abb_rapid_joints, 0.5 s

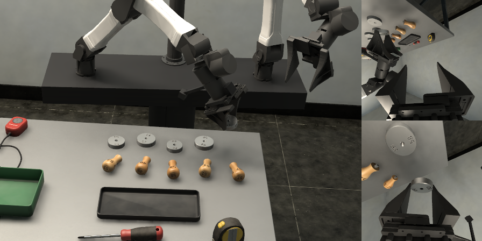R joints 47 43 70 32 74 2, 397 139 93, 17 60 -78, -79 56 25, 52. L joints -22 -7 113 33 36 -47, 426 321 240, 66 -60 -45, 69 72 5, 75. Camera 1859 -113 1035, -84 7 -54, 4 100 5
T_ROB_R: MoveAbsJ [47.4,43.3,69.7,31.8,73.9,2.3], vmax, fine, tool0;
T_ROB_R: g_MoveTo 52.5;
T_ROB_L: MoveAbsJ [-22.2,-6.9,113.0,33.4,36.2,-46.5], vmax, fine, tool0;
T_ROB_L: g_MoveTo 75.0;

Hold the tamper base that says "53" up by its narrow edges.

T_ROB_R: MoveAbsJ [38.9,33.2,85.9,19.3,58.1,12.8], vmax, fine, tool0;
T_ROB_R: g_MoveTo 47.6;
